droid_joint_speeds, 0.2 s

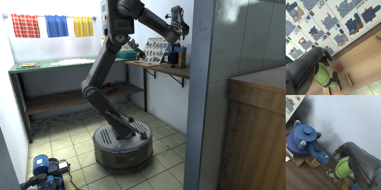R joints 53 17 -41 102 35 -94 27, 534 -49 1011, 1 0 -100, 92 39 1, 28, tips 15 17 124, 16 76 126, 7 44 74, -10 40 66, -22 39 59. L joints 28 87 -71 103 26 -24 70, 380 478 792, -1 1 -100, -99 -15 0, 23, tips 16 -21 106, 17 -73 107, 6 -44 74, -10 -41 66, -21 -39 60. Torso joints 457. Base. Camera -316 -1296 1027, 35 88 -32, 93 -38 -3

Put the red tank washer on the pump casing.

[-0.33, 0.57, 0.37, 0.68, 0.07, -0.27, 0.30, 0.72, 0.000, 0.000, 0.000, 0.000, 0.000, 0.000, 0.000, 0.000, 0.000, 0.000, 0.000, 0.000, 0.000, 0.000, 0.000, 0.00, 0.00, 0.00, -0.01, 0.01, 0.01, -0.01, 0.76, 0.000, 0.000, 0.000, 0.000, 0.000, 0.000, 0.000, 0.000, 0.000, 0.000, 0.000, 0.000, 0.000, 0.000, 0.000, 0.001, 0.000, 0.000, 0.00]
